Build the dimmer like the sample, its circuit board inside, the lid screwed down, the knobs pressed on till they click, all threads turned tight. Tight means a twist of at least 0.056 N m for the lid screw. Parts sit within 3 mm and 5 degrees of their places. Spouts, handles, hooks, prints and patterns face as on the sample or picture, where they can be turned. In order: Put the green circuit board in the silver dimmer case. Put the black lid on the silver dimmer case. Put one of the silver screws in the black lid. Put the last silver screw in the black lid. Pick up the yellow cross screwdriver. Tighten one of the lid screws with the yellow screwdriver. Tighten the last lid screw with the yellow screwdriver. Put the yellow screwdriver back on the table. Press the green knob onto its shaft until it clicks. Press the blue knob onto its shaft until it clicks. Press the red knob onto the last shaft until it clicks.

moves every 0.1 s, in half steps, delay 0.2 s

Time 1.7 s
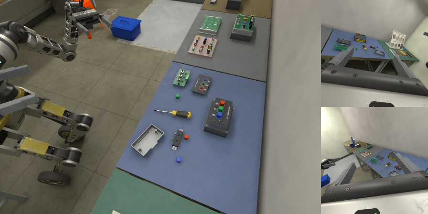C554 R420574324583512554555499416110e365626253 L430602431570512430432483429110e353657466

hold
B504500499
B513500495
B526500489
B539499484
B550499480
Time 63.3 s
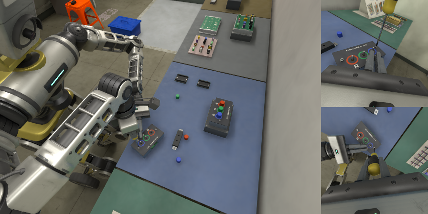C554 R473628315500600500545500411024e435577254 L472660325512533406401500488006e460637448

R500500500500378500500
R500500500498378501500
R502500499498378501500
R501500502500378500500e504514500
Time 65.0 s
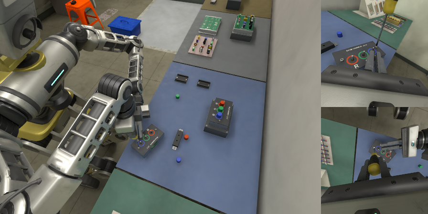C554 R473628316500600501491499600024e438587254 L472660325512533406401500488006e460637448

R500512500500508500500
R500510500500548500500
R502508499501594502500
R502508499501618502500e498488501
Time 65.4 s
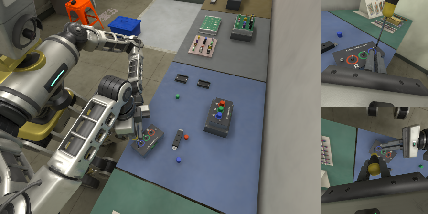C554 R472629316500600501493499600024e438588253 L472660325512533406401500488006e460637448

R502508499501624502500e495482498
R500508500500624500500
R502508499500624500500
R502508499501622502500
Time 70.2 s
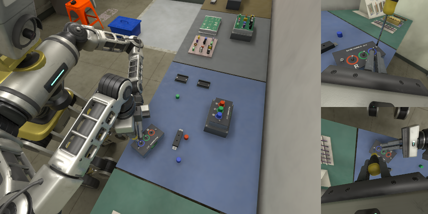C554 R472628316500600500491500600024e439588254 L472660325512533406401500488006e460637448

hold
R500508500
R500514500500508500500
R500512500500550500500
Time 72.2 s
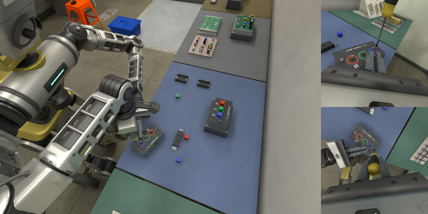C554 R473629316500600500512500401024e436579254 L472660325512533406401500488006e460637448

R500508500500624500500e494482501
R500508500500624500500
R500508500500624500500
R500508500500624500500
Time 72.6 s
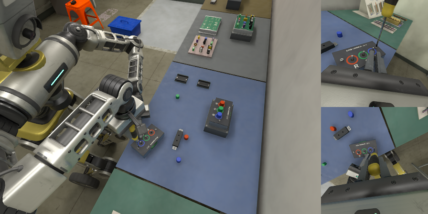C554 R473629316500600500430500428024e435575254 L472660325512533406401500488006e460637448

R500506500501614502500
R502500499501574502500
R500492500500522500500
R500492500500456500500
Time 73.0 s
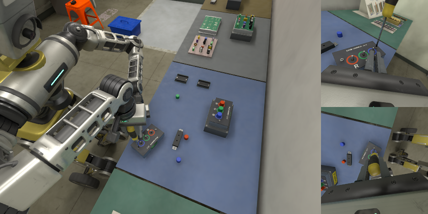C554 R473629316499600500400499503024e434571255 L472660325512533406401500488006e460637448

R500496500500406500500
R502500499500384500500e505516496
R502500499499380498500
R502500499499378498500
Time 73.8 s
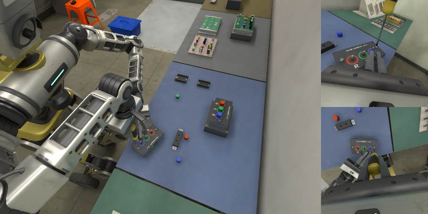C554 R473628316500600500469500405024e435576254 L472660325512533406401500488006e460637448

R502500499500378500500
R500500500499378498500
R501500502499378498500
R501500502500378500500e505512502
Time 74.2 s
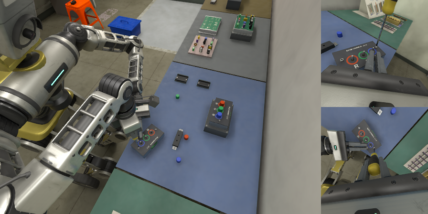C554 R473628315500600500554500416024e436580254 L472660325512533406401500488006e460637448

R501502502498378501500
R500500500500378500500
R500500500500378500500
R500500500500380500500
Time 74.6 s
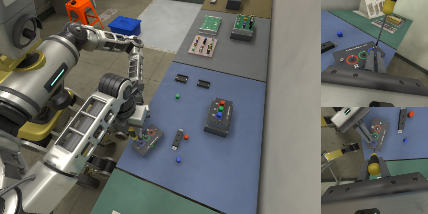C554 R473628316501600500599499489024e437583254 L472660325512533406401500488006e460637448

R498502501499378498500e503510501
R500500500500378500500
R500500500500378500500
R500500500500378500500
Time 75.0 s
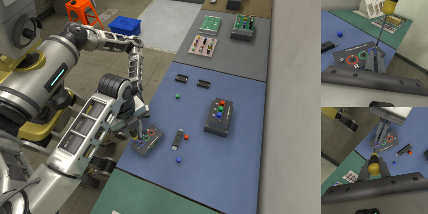C554 R473628316501600500571499570024e438587254 L472660325512533406401500488006e460637448

R499500498499386498500
R500500500500428500500
R500502500498472501500
hold
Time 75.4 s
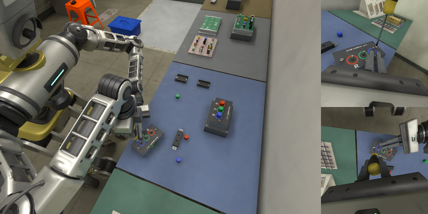C554 R473628316500600501497499600024e439590254 L472660325512533406401500488006e460637448

hold
R502508499e496494495
R502514499502508499500e496500495
R502510499502548499500e496500495
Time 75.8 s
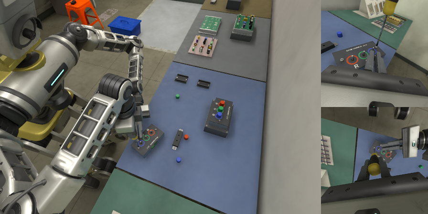C554 R473628316500600500491500600024e439590254 L472660325512533406401500488006e460637448

R500508500500594500500e497494497
R502508499500618500500
R502508499500624500500
R502508499500624500500
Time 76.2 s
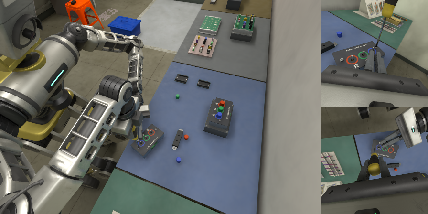C554 R473629316500600500535500594024e438589254 L472660325512533406401500488006e460637448

R502508499500624500500
R502508499500624500500
R502508499500624500500e498488501
R502508499500622500500e496482500
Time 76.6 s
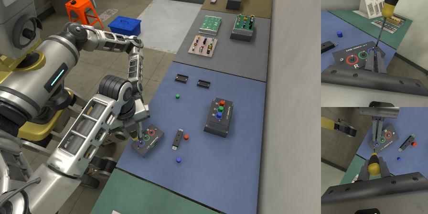C554 R473629316500600500595500532024e438587253 L472660325512533406401500488006e460637448

R502508499500622500500
R502508499500624500500
R502508499500624500500
R502508499500624500500
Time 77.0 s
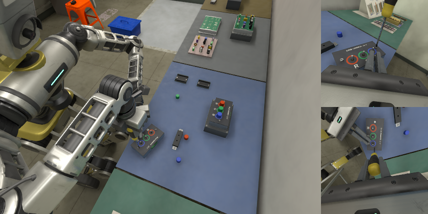C554 R473629316500600500585500447024e437583254 L472660325512533406401500488006e460637448

R502508499500624500500
R500508500500624500500e496484502
R500508500500624500500e495478502
R500508500500624500500
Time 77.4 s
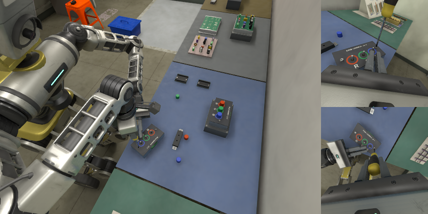C554 R473629316500600500512500401024e437581254 L472660325512533406401500488006e460637448

R502508499500622500500
R502508499500622500500
R502508499500624500500
R500508500500624500500
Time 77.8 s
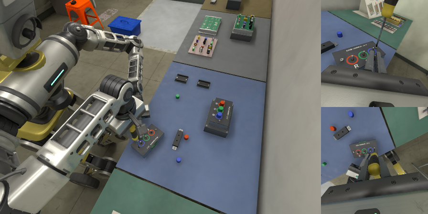C554 R473629316499600500431500428024e435577254 L472660325512533406401500488006e460637448

R500506500500616500500
R500500500500574500500e495482502
R502494499500522500500
R502492499500456500500
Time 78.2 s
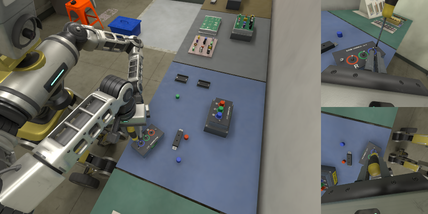C554 R473629316500600500400500503024e434574254 L472660325512533406401500488006e460637448

R500496500500406500500
R500500500500384500500
R500500500499380498500
R502500499499378498500
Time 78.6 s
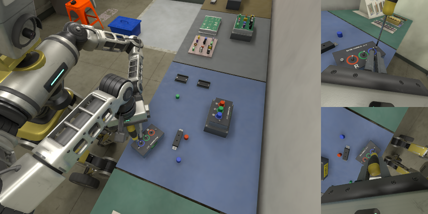C554 R473628315499600500403499474024e435574254 L472660325512533406401500488006e460637448

R500500500500378500500
R503500501498378501500e504512500
R503500501499378498500
R500500500499378498500
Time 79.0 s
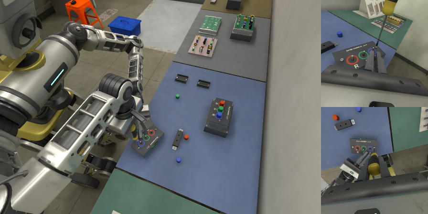C554 R473628315500600500469500405024e436578254 L472660325512533406401500488006e460637448

R500500500500378500500
R500500500500378500500
R500500500500378500500
R500502500500378500500e502510499
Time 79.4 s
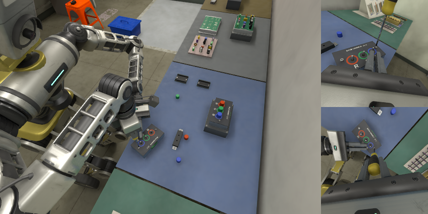C554 R473628316500600500554499416024e437582254 L472660325512533406401500488006e460637448

R500500500498378501500
R500500500499378498500
R500500500500378500500
R500500500500380500500
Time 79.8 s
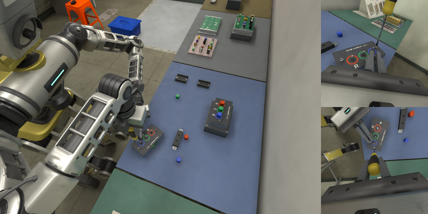C554 R473628316500600500598500478024e438584254 L472660325512533406401500488006e460637448

R501500502500380500500
R500502500500378500500e503508501
R500500500499378498500
R499500498499378498500
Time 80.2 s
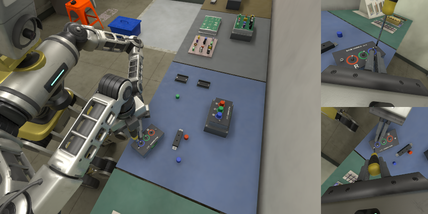C554 R473628316500600501572499570024e438588254 L472660325512533406401500488006e460637448

R499500498498386501500e497490499
R500500500498426501500
R501500502500472500500
hold
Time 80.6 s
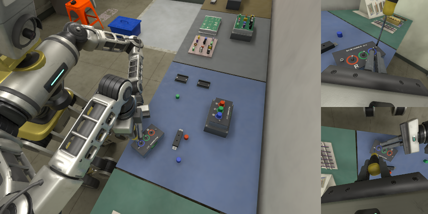C554 R473628315500600500497500600024e438588254 L472660325512533406401500488006e460637448

R502500499
R502500499500500500500
R501508497
R499514498500508500500
R500512500500550500500
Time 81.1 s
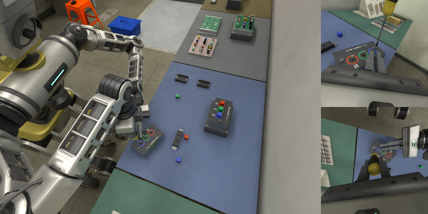C554 R473628316500600501491499600024e438588254 L472660325512533406401500488006e460637448

R500508500500594500500e498490501
R502508499500616500500e496482500
R502508499500622500500
R502508499500624500500
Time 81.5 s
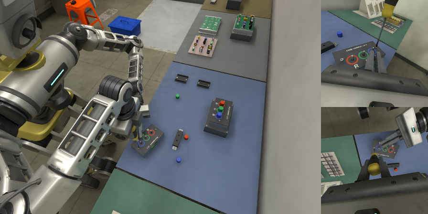C554 R473629316500600501535499594024e438587253 L472660325512533406401500488006e460637448

R502508499500624500500
R502508499500624500500
R502508499500624500500e496484500
R502508499500624500500
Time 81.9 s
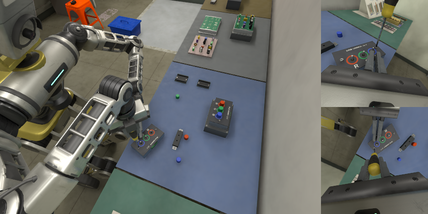C554 R473629316500600500595500532024e437584253 L472660325512533406401500488006e460637448

R502508499500624500500
R502508499500624500500
R502508499500624500500
R502508499500624500500e494480501
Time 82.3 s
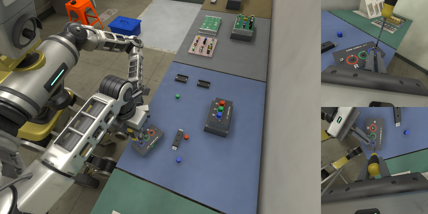C554 R473629316500600500584500446024e437581254 L472660325512533406401500488006e460637448

R501508497500622500500
R500508500500622500500
R500508500498624501500
R500508500498624501500
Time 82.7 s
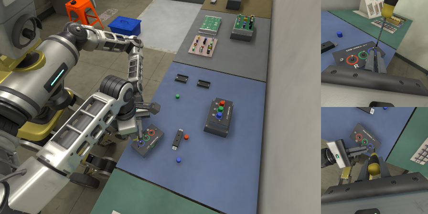C554 R473629315500600500512500401024e435577254 L472660325512533406401500488006e460637448

R501508497500624500500
R501508497500624500500e493478503
R502508499500624500500
R500508500498624501500
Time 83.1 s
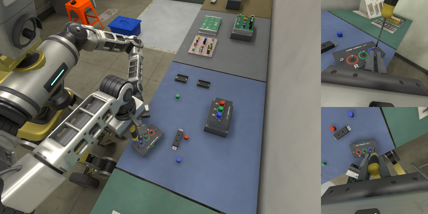C554 R473629315500600500430500428024e435574254 L472660325512533406401500488006e460637448

R500506500498616501500
R499500498500574500500
R499494498500520500500
R501492497500456500500
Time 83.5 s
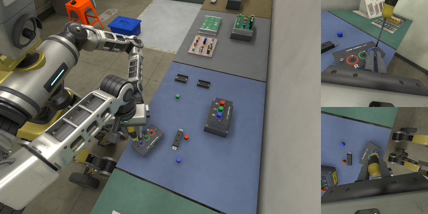C554 R473629316500600500400500503024e433570256 L472660325512533406401500488006e460637448

R502494499500408500500
R502500499500384500500e505516498
R500500500500380500500
R501500502499378498500
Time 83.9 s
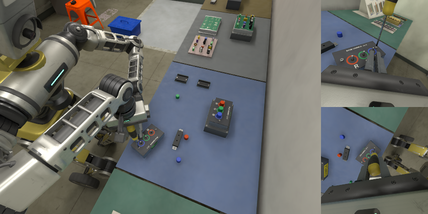C554 R473628315499600500407499464024e433571255 L472660325512533406401500488006e460637448

R502500499499378498500
R500500500500378500500
R500500500500378500500e506514499
R501500502499378498500
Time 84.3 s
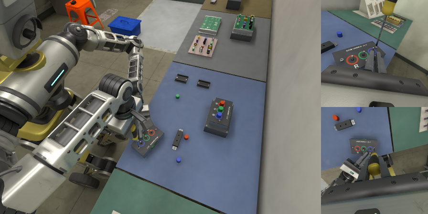C554 R473628315500600500469500405024e435575254 L472660325512533406401500488006e460637448

R500502500499378498500
R500502500500378500500
R500500500498378501500
R502500499498378501500
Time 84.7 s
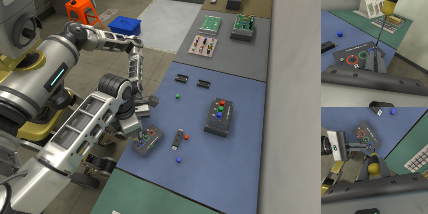C554 R473628315501600500554499416024e436578254 L472660325512533406401500488006e460637448

R501500502500378500500e502510499
R500500500500380500500
R500500500500378500500
R500500500500378500500
